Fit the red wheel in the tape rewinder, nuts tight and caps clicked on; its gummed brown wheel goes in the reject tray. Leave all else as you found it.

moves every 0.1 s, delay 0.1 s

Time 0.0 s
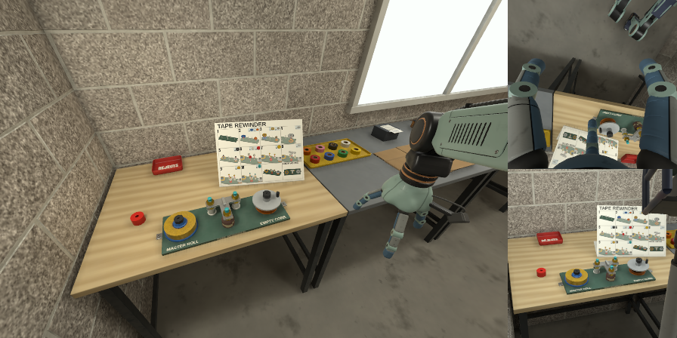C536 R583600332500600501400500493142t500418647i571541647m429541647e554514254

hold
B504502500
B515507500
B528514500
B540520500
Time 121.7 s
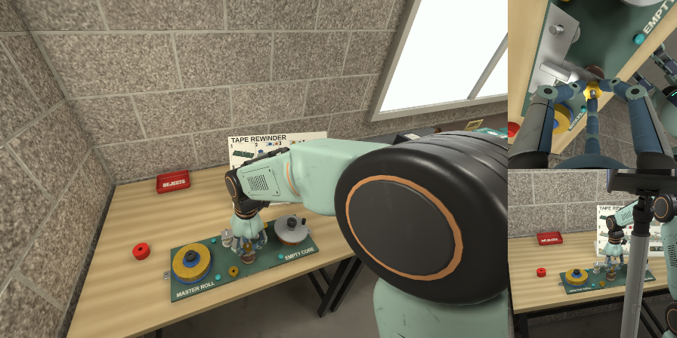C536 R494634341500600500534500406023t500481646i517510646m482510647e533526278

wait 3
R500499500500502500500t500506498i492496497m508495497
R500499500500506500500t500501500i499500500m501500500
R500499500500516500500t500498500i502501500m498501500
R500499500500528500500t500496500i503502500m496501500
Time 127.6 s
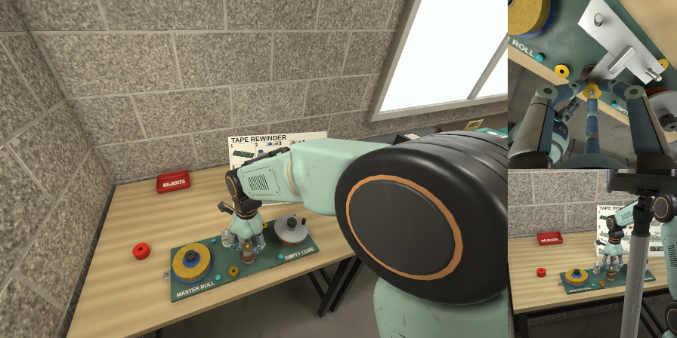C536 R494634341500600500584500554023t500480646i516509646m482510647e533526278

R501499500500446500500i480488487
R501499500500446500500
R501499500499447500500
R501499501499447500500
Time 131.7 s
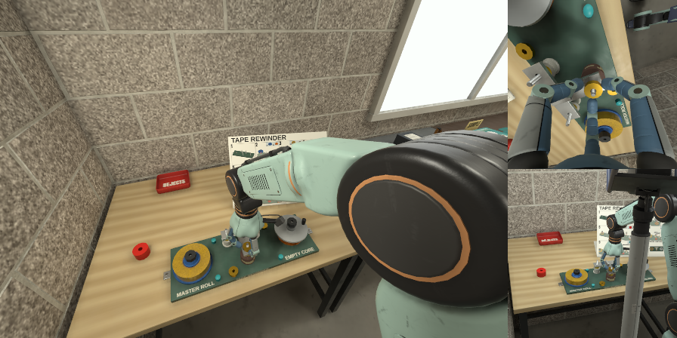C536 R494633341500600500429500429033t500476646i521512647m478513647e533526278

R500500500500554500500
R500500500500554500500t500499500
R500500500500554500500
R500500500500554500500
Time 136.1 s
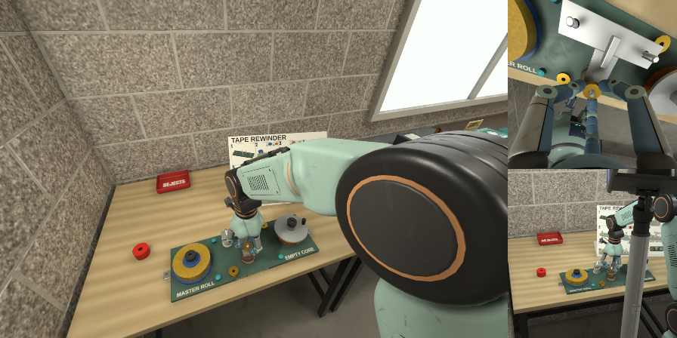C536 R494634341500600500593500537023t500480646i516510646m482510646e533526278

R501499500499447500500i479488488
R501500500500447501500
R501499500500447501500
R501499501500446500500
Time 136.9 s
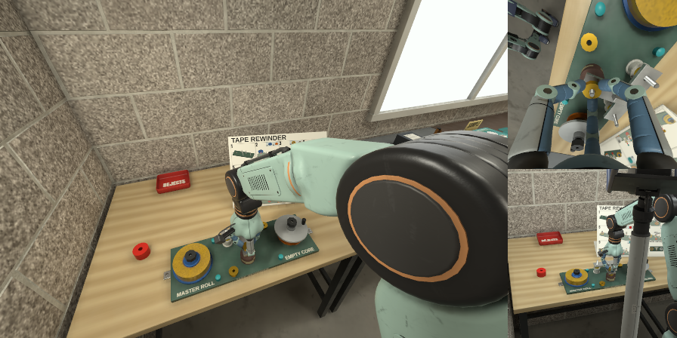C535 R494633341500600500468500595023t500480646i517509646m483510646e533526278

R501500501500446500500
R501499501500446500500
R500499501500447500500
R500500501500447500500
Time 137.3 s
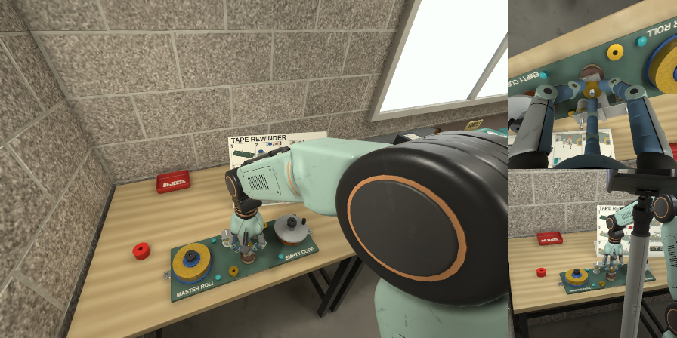C535 R494633341500600500409500541023t500480646i517509646m483510646e533526278

R501499501500446500500
R501499501500447500500
R500500501500447501500
R500499501500447501500
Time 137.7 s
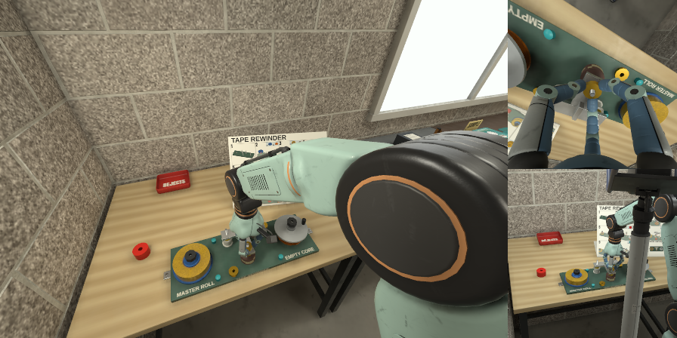C536 R495633341500600500407500462023t500481646i517510646m483510646e533526278

R500499501500446500500i477489487
R500500501500447500500
R500500501500447500500
R500499501500448500500
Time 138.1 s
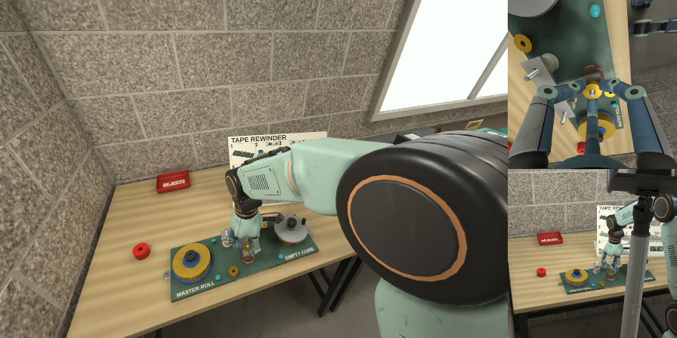C535 R495633341500600500473500404023t500481646i516511646m482510646e533526278

R500499501500455500500
R500500500500466500500
R500500500500481501500
hold
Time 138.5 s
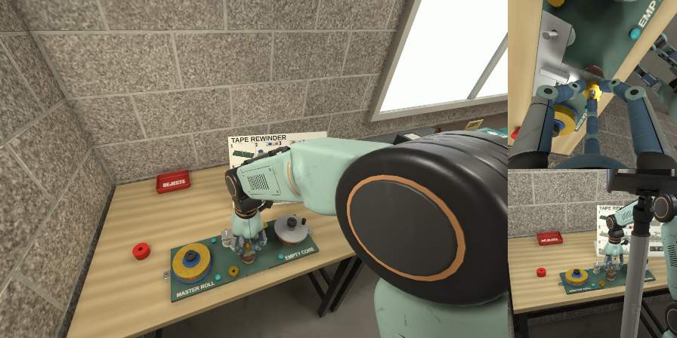C536 R495633341500600500529500404023t500481646i516511646m482510646e533526278

R500499500500499500500
hold
Rt500512495i484490491m517491492
R499500500500502500500t500504499i494496498m506497498
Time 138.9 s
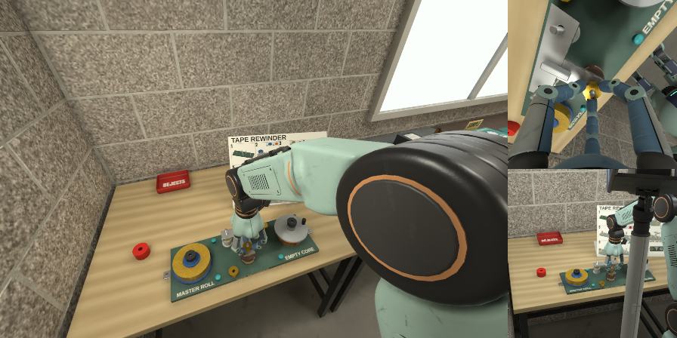C536 R495633341500600500535500406023t500481646i516511646m482510646e533526278

R499500500500506500500t500499500i501501500m499500500
R500500500500516500500t500497500i502502500m497501500
R500500500500528500500t500496499i503502499m496502499
R500500500500540500500
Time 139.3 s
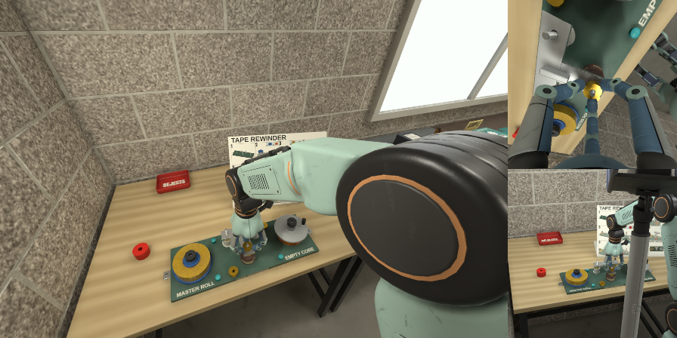C536 R494633341500600500511500401029t500478646i519512647m479511647e533526278

R500500500500547499500t500498500i501501500m499501500
R500500500500551499500
R500500500501552500500i502501500
R500500500501551500500t500499500i502500500
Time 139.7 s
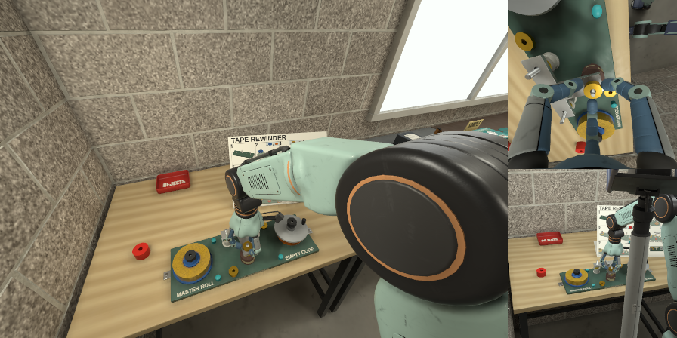C536 R494633341500600500448500415033t500476646i520513647m478512646e533526278

R500500500500551500500
R500500500500551500500
R500500500500552500500
R500500500500552500500
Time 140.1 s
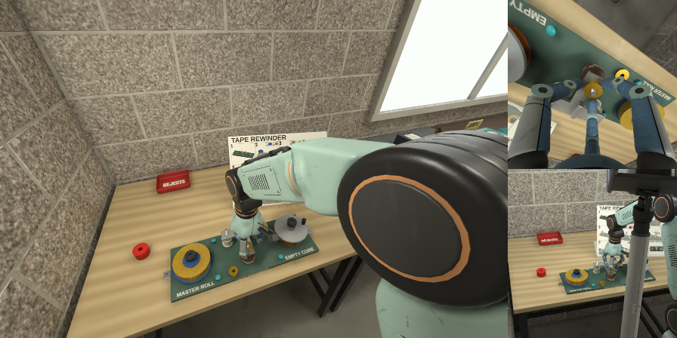C536 R494633341500600500401500486034t500475646i522513646m478512646e533526278

R500500500500552500500
R500500500500552500500
R500500500500551500500
R500500500500551500500
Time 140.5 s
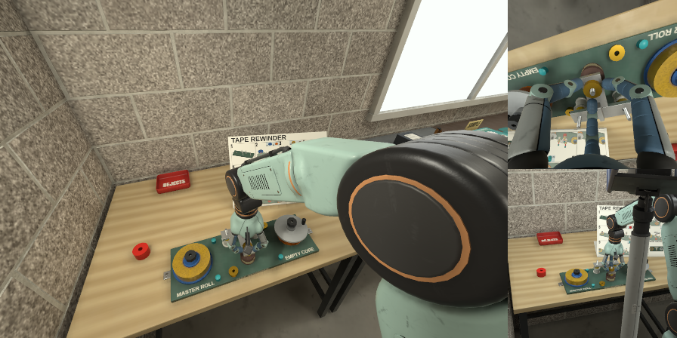C536 R494633341500600500415500553034t500475646i522513646m478512646e533526278

R500500500500552500500
R500500500500552500500
R500500500500551500500
R500500500500552500500
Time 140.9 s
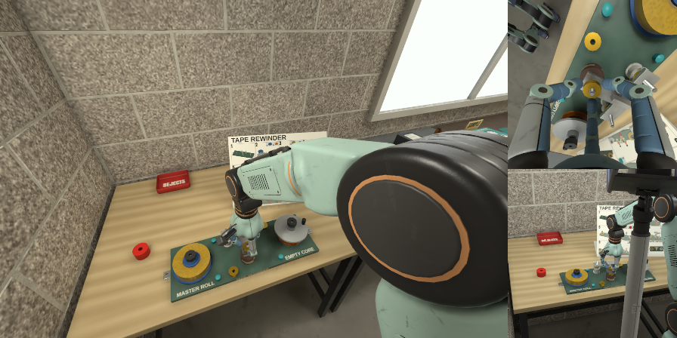C536 R494633341500600500487500599034t500475646i522513646m478512646e533526278

R500500500500551500500
R500500500500552500500
R500500500500552500500
R500500500500551500500
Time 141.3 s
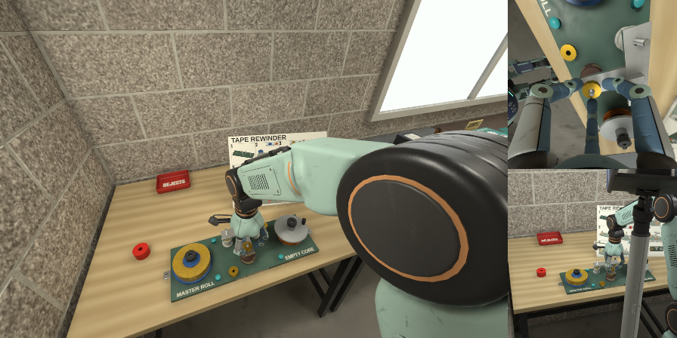C536 R494633341500600500561500579034t500475646i522513646m478512646e533526278

R500500500500551499500
R500500500500552499500
R500500500501552500500
R500500500501552500500
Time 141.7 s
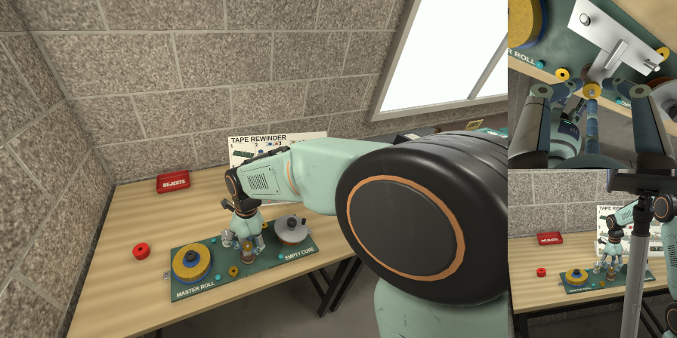C536 R494633341500600500598500522034t500475646i522513646m478512646e533526278

R500500500500550500500
R500500500500543500500
R500500500500533500500
R500500500500518500500
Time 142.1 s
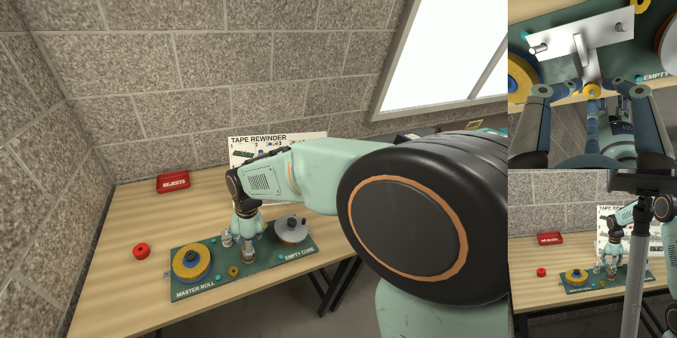C536 R495633341500600500589500454034t500475646i522513646m478512646e533526278

R500500500500506500500
hold
hold
R500500500500499500500t500504500i496497500m504498500
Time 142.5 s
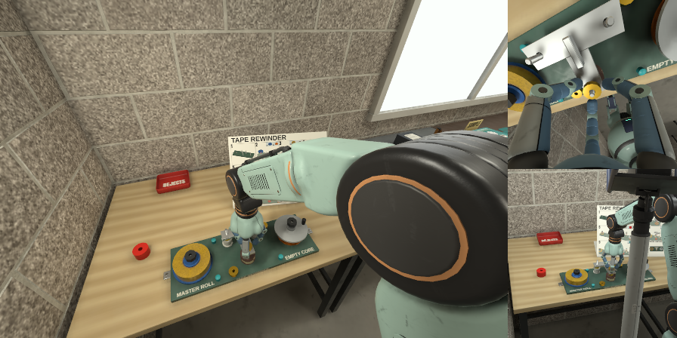C536 R494633341500600500583500445034t500475646i522513646m478512646e533526278

R500500500500498500500
R500500500500495500500t500504500i496497500m504498500
R500500500500490500500t500504500i496497500m500501500
R500500500500481500500t500501500i499499500m502499500
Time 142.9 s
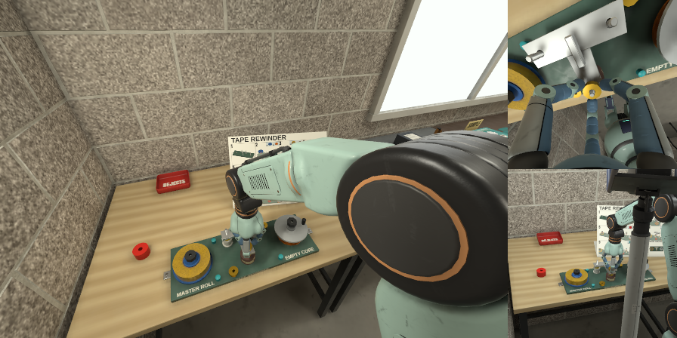C536 R494633341500600500588500452027t500478647i518510647m480511647e533526278

R500500500500472500500t500506498i491495496m510495496
R500500500500460500500t500511495i486492492m517490492
R500500500500452500500t500512494i486491491m516491491
R500499500500449500500t500512494i486491492m517492491
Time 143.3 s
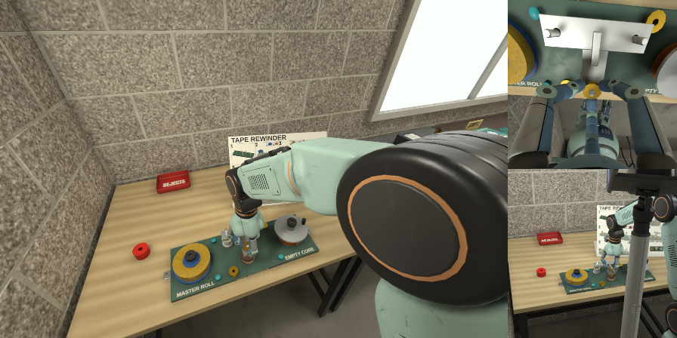C536 R494633341500600500600500507024t500480646i516510646m482509646e533526278

R500499500500449500500t500513494i484490491m518491490
R500499500500448500500t500515493i482489490m520490489
R500499500499448500500t500516492i481489489m521489488
R501499500499448500500
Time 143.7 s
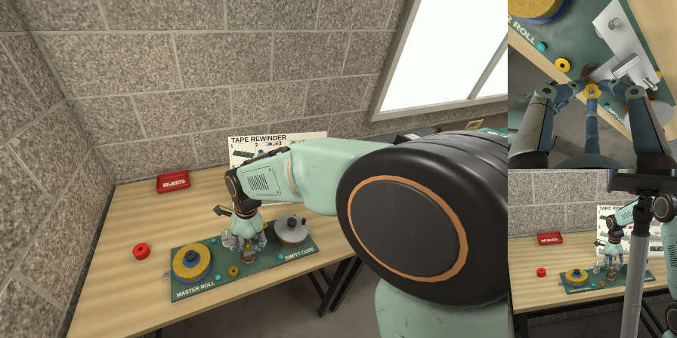C536 R494633341500600500572500569023t500480646i516509646m482509646e533526278

R501498500500448501500
R501498500500449501500
R501498500500448500500
R501498500500448500500
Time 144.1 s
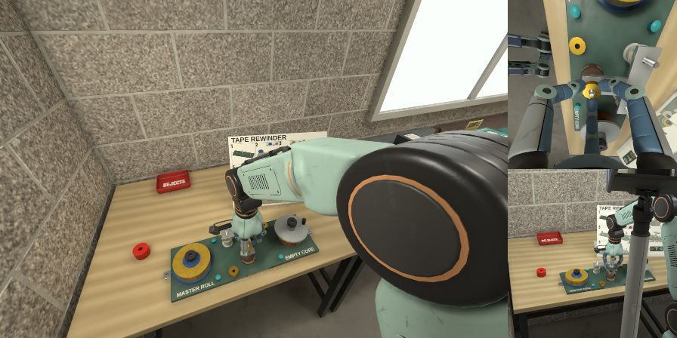C536 R494633341500600500502500600023t500480646i516509646m483509646e533526278

R501498501500449500500
R501499501500448500500
R500500500500448500500
R500499500499449500500
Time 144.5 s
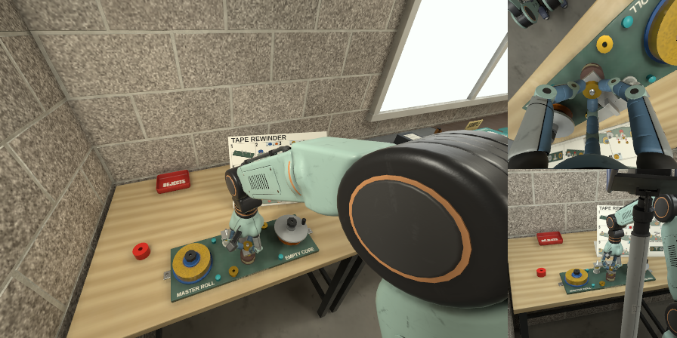C535 R494633341500600500430500571023t500480646i517509646m483510646e533526278

R501499501499449500500
R500500501500448500500
R500500500500448500500
R501500501500449500500i479489488m518487489
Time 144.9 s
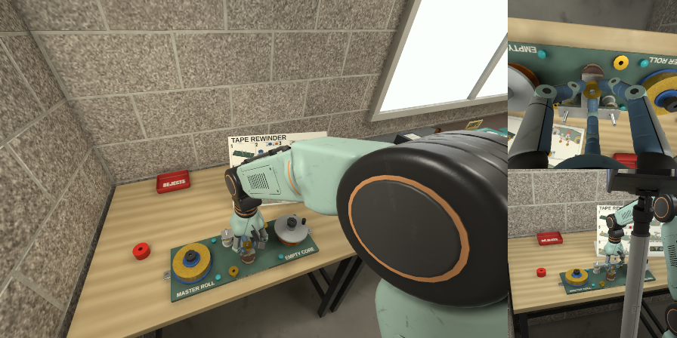C535 R494633341500600500400500491023t500480646i517509646m483510646e533526278

R500500501500450501500
R500499501500457501500
R500499501500467500500
R500500501500481500500
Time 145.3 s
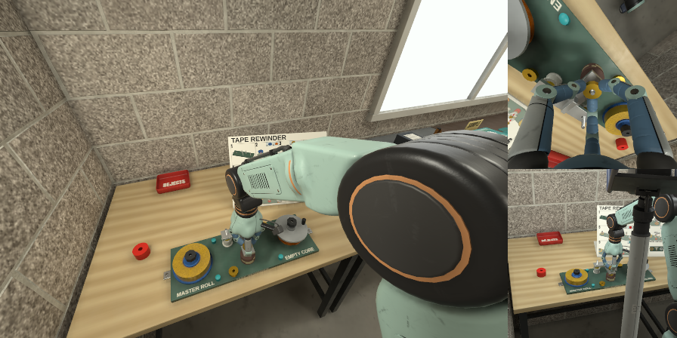C535 R494632341500600500426500433023t500481645i517510646m483510646e533526278

hold
hold
hold
R500492501t500514493i481489488m519488489
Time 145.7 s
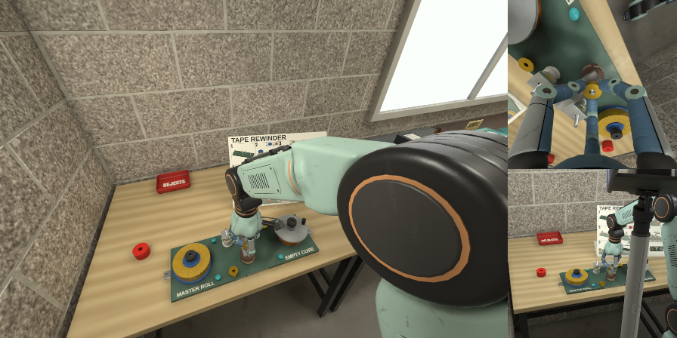C535 R494633341500600500430500429023t500481645i517510646m483510646e533526278

R501484501500502500500
R503477500501513500500t500514494i481489489m518489490
R508474500501526500500
R517479497500538500500t500514494i483490490m518489490
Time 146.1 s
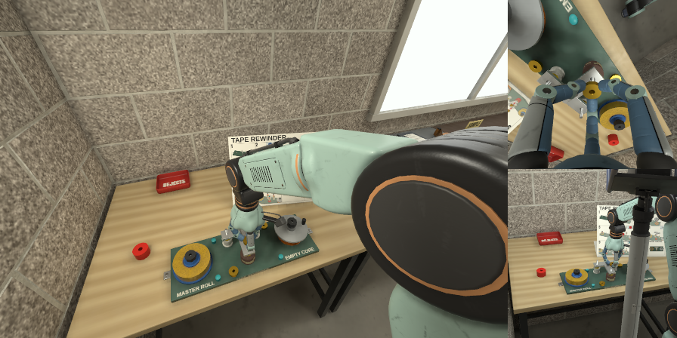C536 R496625341500600500421500439023t500480646i516509646m482510646e535524275

R524488496499547500500
R527498495499551499500
R526507495500549499500
R520520496500542499500
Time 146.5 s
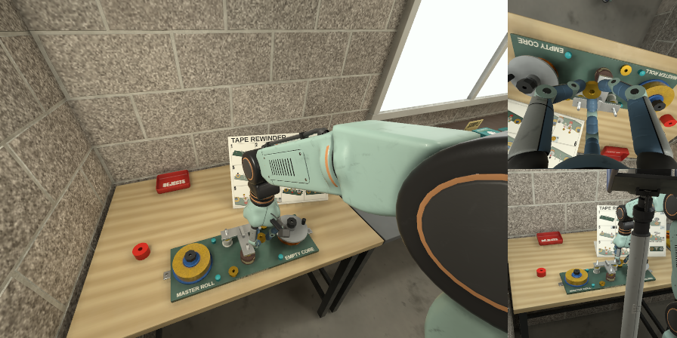C536 R507622339500600500401500514023t500480646i516509646m482509646e541520270

R512531498500532500500
R505540499500518500500
R502544500
R500539500
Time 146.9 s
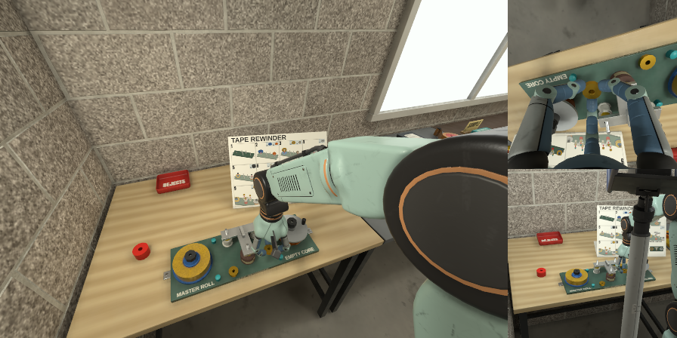C536 R511639338500600500410500544023t500480646i516509646m482509646e539524276

R500528499
R500517499
R500510500t500512495i486492493m514491493
R500504500t500510496i489493495m512493494
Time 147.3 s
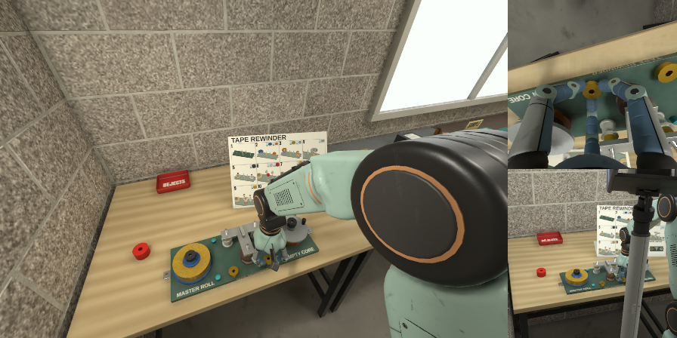C536 R510647338500600500410500543023t500480646i516509646m482509646e537527280

hold
hold
hold
Rt500505498i494497497m506496497
Rt500499500i499500500m500499500
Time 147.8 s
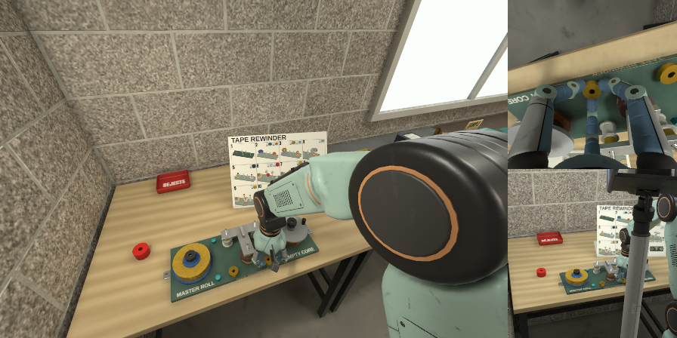C536 R511648338500600500410500543024t500480646i517509646m482510646e537527281

Rt500498500i502501500m498501500
Rt500496500i504502500m497502500
hold
Ri503502500m498502500
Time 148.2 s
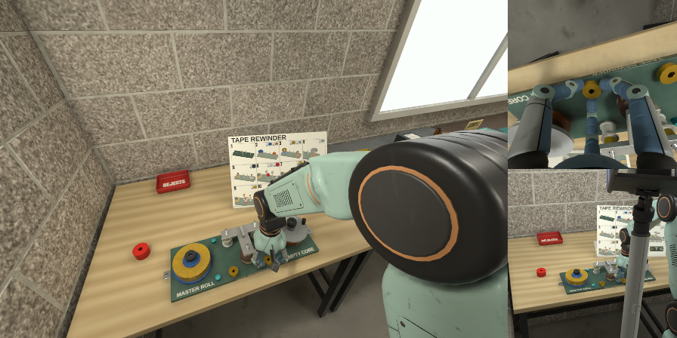C536 R511648338500600500410500543030t500476646i520510646m480511647e537527281

Rm498501500
Rm499501500
R500496500t500499500i501501500
R500489500
R500477500
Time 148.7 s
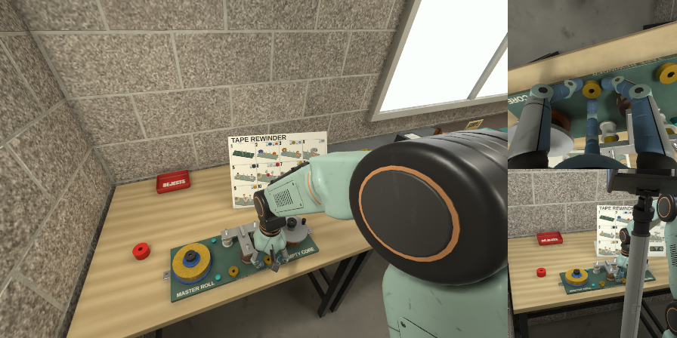C536 R511647338500600500410500543034t500475646i522512646m478513647e537527280

R500464501
R499458501
R499458501500498500500
R492464506500490500500
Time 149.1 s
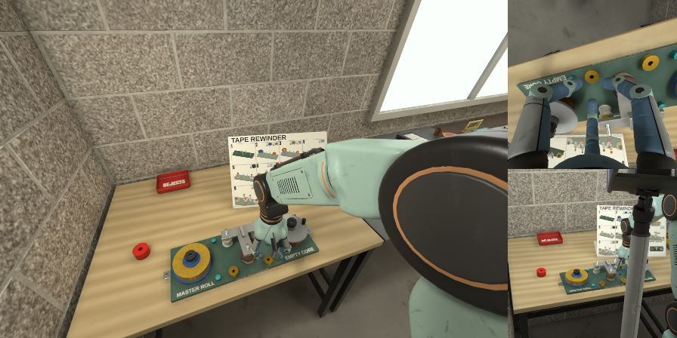C536 R510633338500600500410500543035t500474646i522512646m478513647e540522273

R480473515500479500500
R470485523499470500500
R463495528499465500500
R462506527500464500500
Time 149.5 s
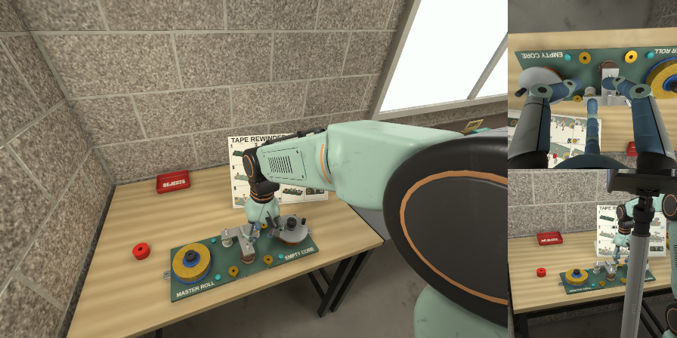C535 R501621346500600499400500509035t500474646i522513646m478513647e535525277

R468516523501469500500
R480523515501478501500
R492526506500489501500
R498523501500497500500
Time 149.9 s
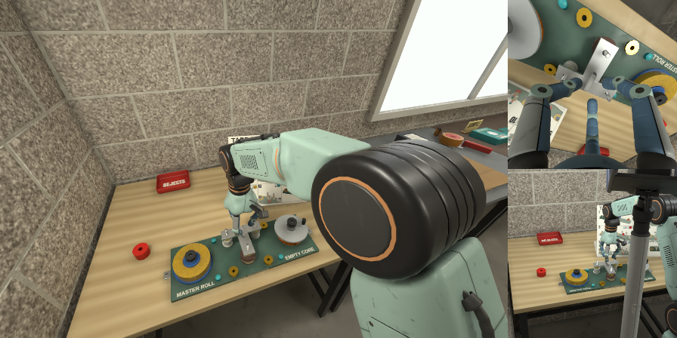C536 R489628354500600500405500468035t500474646i522513646m478513647e529533286

R500517499
R500509500
R501503500
hold
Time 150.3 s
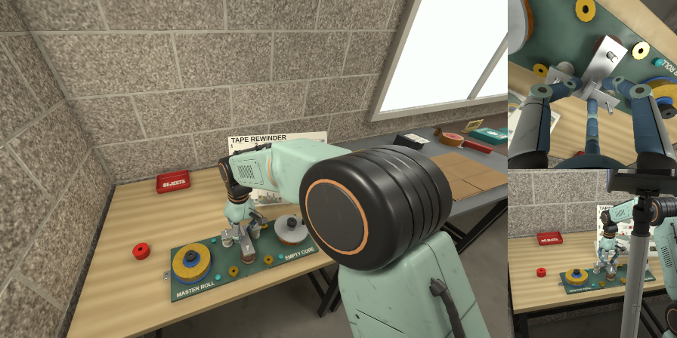C536 R489634354500600500405500467035t500474646i522513646m478513647e528535287

R500500500
hold
Rt500505500i496498500m504498500
hold
Ri496498500m504498500
